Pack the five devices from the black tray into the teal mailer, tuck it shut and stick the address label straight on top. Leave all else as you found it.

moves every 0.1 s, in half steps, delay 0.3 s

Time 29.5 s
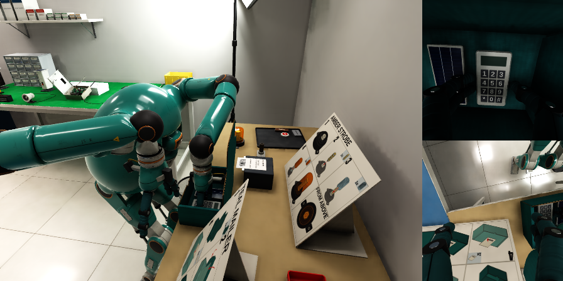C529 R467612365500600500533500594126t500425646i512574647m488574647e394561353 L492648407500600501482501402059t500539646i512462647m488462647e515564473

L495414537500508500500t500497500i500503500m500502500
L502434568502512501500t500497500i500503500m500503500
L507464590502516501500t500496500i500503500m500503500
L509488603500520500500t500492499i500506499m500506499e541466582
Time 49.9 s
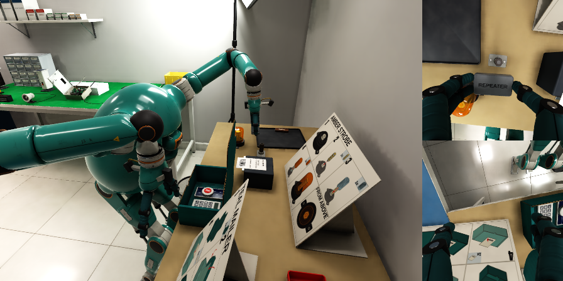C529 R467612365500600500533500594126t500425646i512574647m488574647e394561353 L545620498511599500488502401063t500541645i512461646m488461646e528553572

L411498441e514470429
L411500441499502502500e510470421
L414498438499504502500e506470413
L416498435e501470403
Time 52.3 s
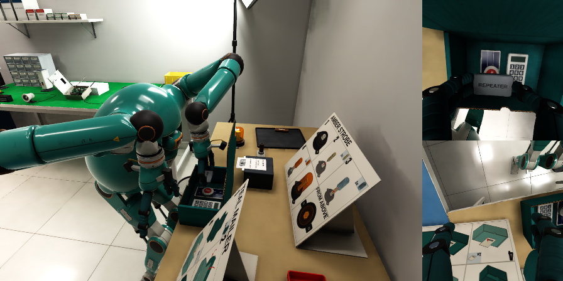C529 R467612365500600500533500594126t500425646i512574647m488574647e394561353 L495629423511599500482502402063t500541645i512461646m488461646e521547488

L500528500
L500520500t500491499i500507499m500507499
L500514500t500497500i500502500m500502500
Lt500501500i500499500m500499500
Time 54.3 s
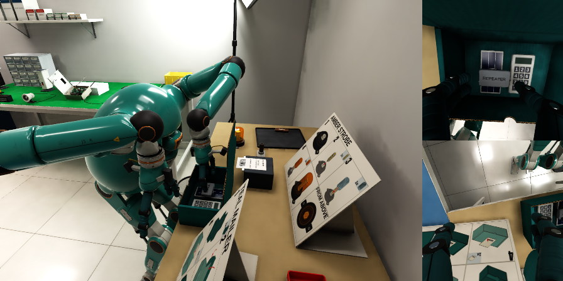C529 R467612365500600500533500594126t500425646i512574647m488574647e394561353 L495631425511599499482501402074t500546645i512455647m488455646e522548489

L514494609502502504500t500499500i500501500m500501500
L520496606t500495499i500504499m500504499e525490600
L527498604t500495500i500505500m500505500e519494603
L536500601503500503500t500495500i500504500m500504500e519504610
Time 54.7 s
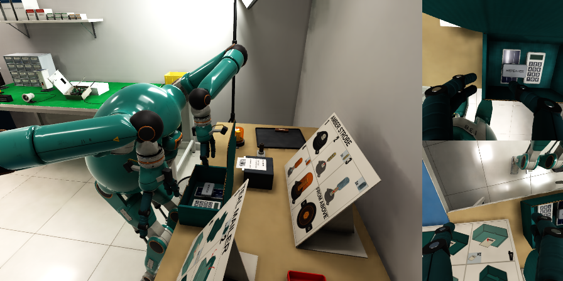C529 R467612365500600500533500594126t500425646i512574647m488574647e394561353 L497621445509600499481500402049t500533646i512468647m488468647e528540511

L549500596t500498500e515516615
L562500589503502503500t500497500i500502500m500502500e508524617
L570502582t500493498i500505499m500505499e501530614
L576502574502500501500t500498500i500501500m500501500e493532607
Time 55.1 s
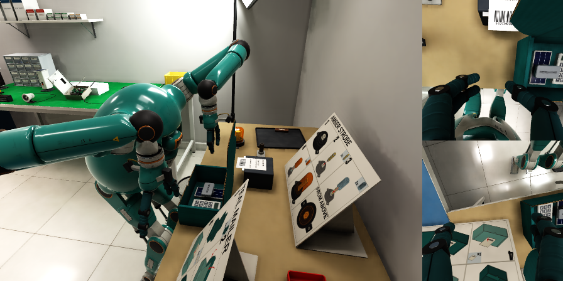C529 R467612365500600500533500594126t500425646i512574647m488574647e394561353 L503621465508600499481501402041t500530645i512471646m488471646e532540529

L580502573502500501500t500501500e486534600
L584502571502500501500t500503501i500499501m500499501e480532589
L583502569502500501500e476530578
L583502569502502501500e475528570
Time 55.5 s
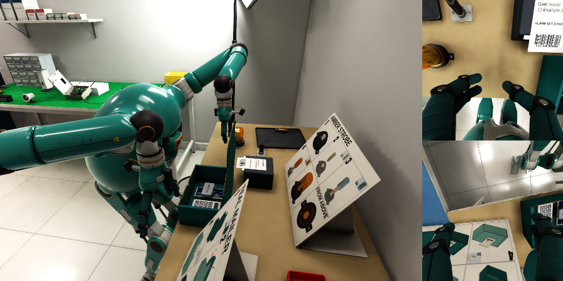C529 R467612365500600500533500594126t500425646i512574647m488574647e394561353 L518621483506600500480501402033t500525644i512474646m488474646e532546555

L583502569502502501500
L583504569502500501500
L583504569502500501500
L583502569
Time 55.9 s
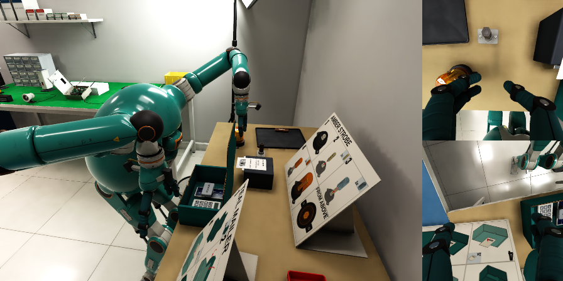C529 R467612365500600500533500594126t500425646i512574647m488574647e394561353 L537621499505600500479501402037t500528645i512473647m488473647e527553573

L581502571502502501500
L583502569
L583502569e495502506
L583502569502500501500
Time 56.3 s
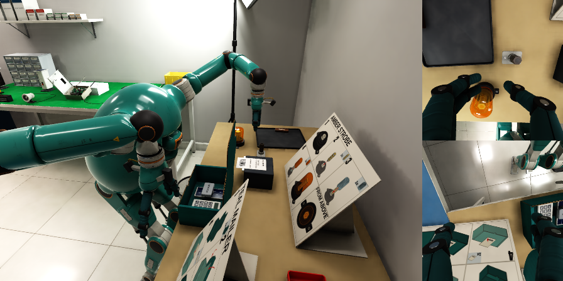C529 R467612365500600500533500594126t500425646i512574647m488574647e394561353 L557622516503600500479501402037t500528645i512473647m488473647e522559584

L583500569
L583504569503502500500
L581510568503502500500
L570534559
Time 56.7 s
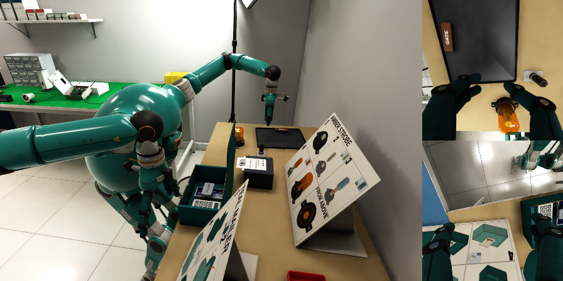C529 R467612365500600500533500594126t500425646i512574647m488574647e394561353 L573622530501600500478501402037t500528645i512473647m488473647e521560585

L558558549
L539564534
L522556520
L511534509
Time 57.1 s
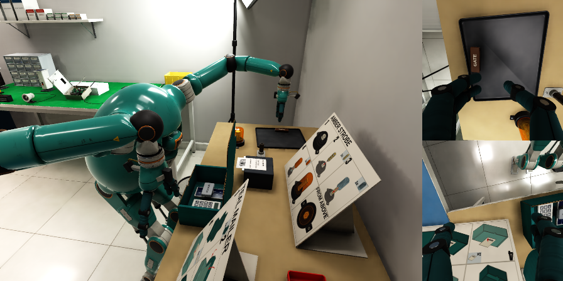C529 R467612365500600500533500594126t500425646i512574647m488574647e394561353 L591626544500600501477501403037t500528645i512473647m488473647e526563581

hold
L500500497500500500500
hold
hold
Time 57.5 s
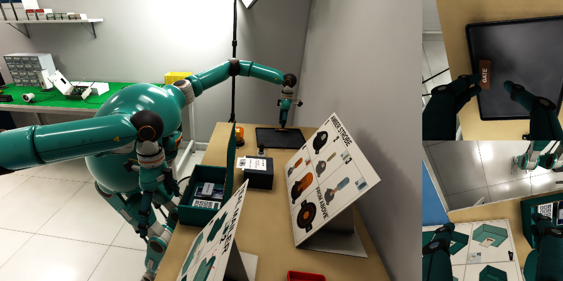C529 R467612365500600500533500594126t500425646i512574647m488574647e394561353 L597637550500600501477501403037t500528645i512473647m488473647e529568579

L498504496492500501500
L499508492485500503500
L499514494485500503500
L499520494490500502500
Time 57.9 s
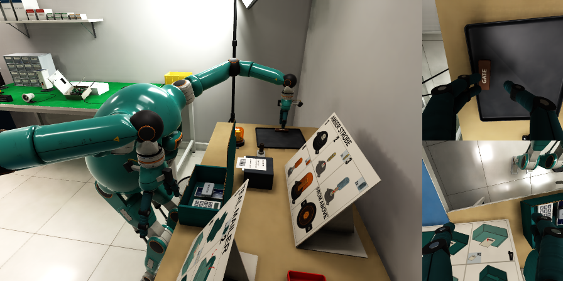C529 R467612365500600500533500594126t500425646i512574647m488574647e394561353 L597637549500600501477501403037t500528645i512473647m488473647e529568579

L498524499
L498524499497500500500e503500497
L499516494e503500497
L499506489500500500500e504500495
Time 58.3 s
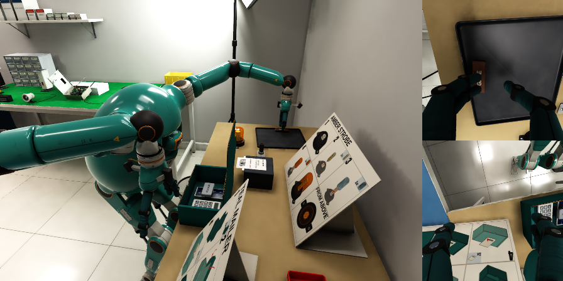C529 R467612365500600500533500594126t500425646i512574647m488574647e394561353 L597640548498600492477491403037t500528645i512473647m488473647e529569580

L496504486
L495504483
L495504483
L497500485
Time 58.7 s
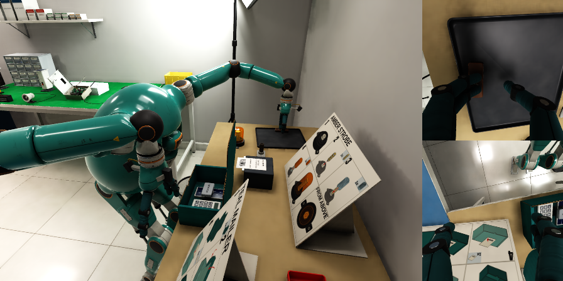C529 R467612365500600500533500594126t500425646i512574647m488574647e394561353 L596643546498600491477491403037t500528645i512473647m488473647e529570579

L499482494502500501500
L502464507506500499500
L505468525513500497500
L508482535517500495500
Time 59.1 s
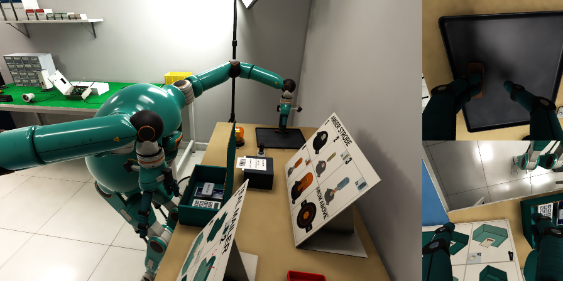C529 R467612365500600500533500594126t500425646i512574647m488574647e394561353 L595643543498600491477491403037t500528645i512473647m488473647e529569579

L507492526513500497500
hold
hold
hold
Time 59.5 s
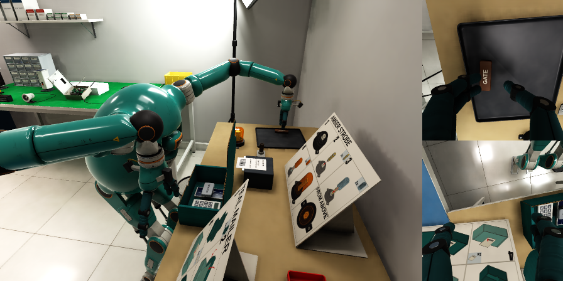C529 R467612365500600500533500594126t500425646i512574647m488574647e394561353 L597637548500600499477499403037t500528645i512473647m488473647e529567579

L500516503t500499500i500501500m500501500
L501530506
L499536504
L500534503
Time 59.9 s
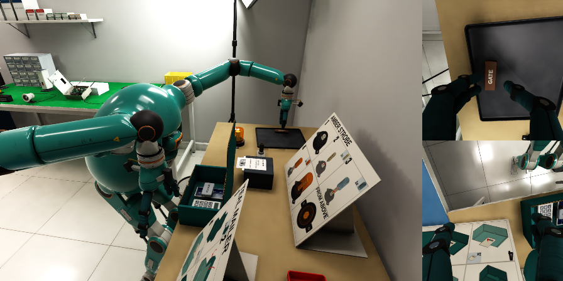C529 R467612365500600500533500594126t500425646i512574647m488574647e394561353 L597637549500600501477501403037t500528645i512473647m488473647e529567579

L499530502
L499524502
L500514500
L500506500
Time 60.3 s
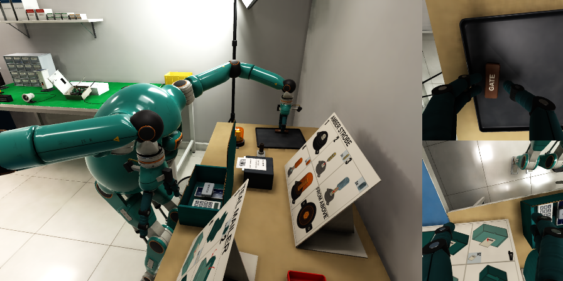C529 R467612365500600500533500594126t500425646i512574647m488574647e394561353 L597645550500600501477501403036t500527645i512474647m488474647e530570579

hold
Lt500497501i500505500m500505500
Lt500491501i500506500
Lt500496500m500506500
Lt500494500i500506500m500506500
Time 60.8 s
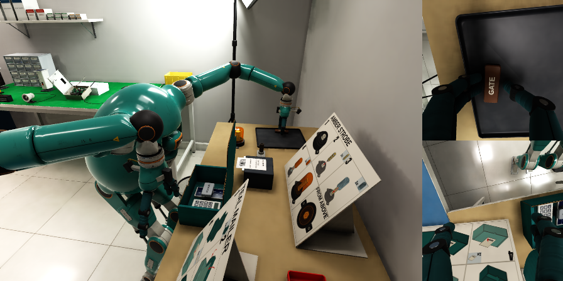C529 R467612365500600500533500594126t500425646i512574647m488574647e394561353 L597647550500600501477501403035t500526645i512474647m488474647e530571579

Lt500496500i500506500m500506500
Lt500496499i500502499m500502499
Lt500492497i500504498m500504498
Lt500488495i500507497m500506497
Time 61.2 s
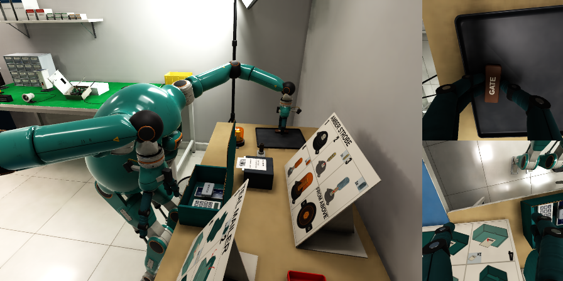C529 R467612365500600500533500594126t500425646i512574647m488574647e394561353 L597647550500600501477501403025t500521646i512479647m488480647e530571579

Lm500507497
Lt500489496i500508497m500508497
hold
hold
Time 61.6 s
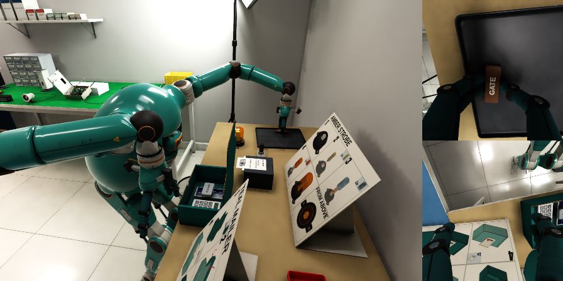C529 R467612365500600500533500594126t500425646i512574647m488574647e394561353 L597647550500600501477501403021t500519645i512481647m488481646e530571579

Rt500508500i500492500m500492500 L500486500
Rt500512500i500488500m500488500 L498466499
Rt500511500i500489500m500489500 L492440491
Rt500509499i500489499m500490499 L484422485e484468507
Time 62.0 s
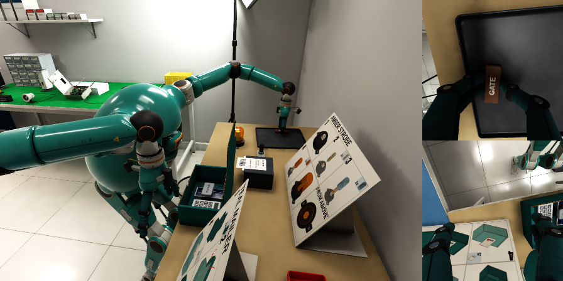C529 R467612365500600500533500594126t500425646i512573647m488574647e394561353 L597647550500600501477501403021t500519645i512481646m488481646e530571579

Rt500507500i500489500m500489500 L475412477500498500500e482466509
Rt500506500i500489500m500489500 L462414467e481470511
Rt500506500i500488500m500488500 L447436454e479474514
Rt500507500i500488500m500489500 L433462440
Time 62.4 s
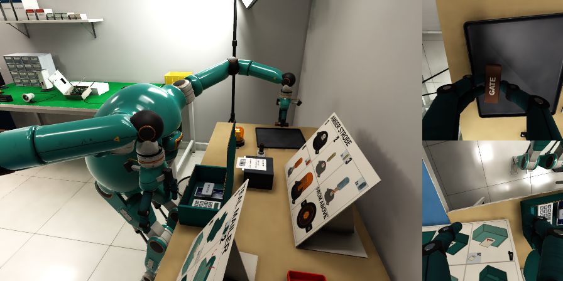C529 R467612365500600500533500594102t500439646i512558647m488559647e394561353 L594633548501600501477501403021t500519645i512481646m488481646e528566580

Rt500507500i500488500m500489500 L423480433
Rt500508500i500488500m500488500 L420494430
Rt500509500i500488500m500488500 L422498432499498502500
Rt500509500i500488500m500488500 L422500432
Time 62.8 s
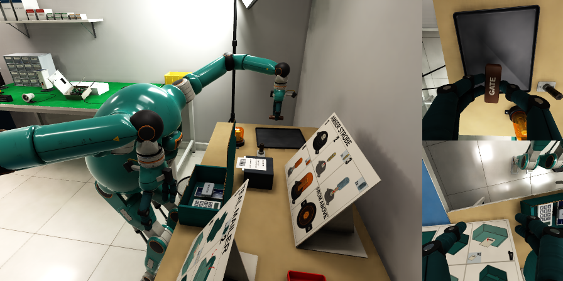C529 R467612365500600500533500594081t500447646i512544647m488545647e394561353 L581621537501600502478502402021t500519645i512481646m488481646e523561583

Rt500509500i500488500m500488500 L420500430
Rt500509500i500488500m500488500 L419498429e508482481
Rt500512500i500495500m500489500 L420498430
Rt500512500i500494500m500494500 L420498430499498502500
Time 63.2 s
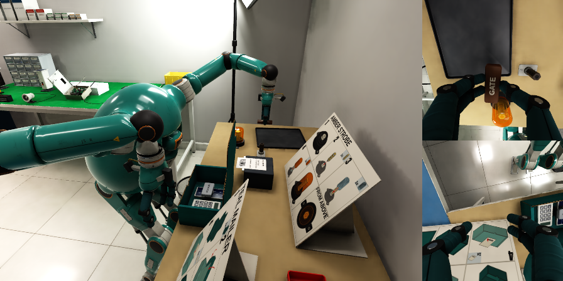C529 R467612365500600500533500594057t500457646i512531647m488532647e394561353 L564620522501600502479502402021t500519645i512481646m488481646e521560584

Rt500512500i500496500m500496500 L422498432
Rt500507500i500499500 L422498432
Rt500506498i500494498m500494498 L420498430e523474446
Rt500504500i500499500m500499500 L422498432e522470438
